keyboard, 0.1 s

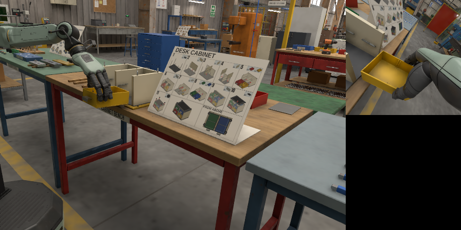R -283 299 1036, 10 99 9, 73 -2 -68, 102, tips 19 0 149, 27 123 150, 5 119 150, -16 119 146. Base. Camera 1233, 2 34 94, 100 -6 0

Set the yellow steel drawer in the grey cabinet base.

> l1 x15
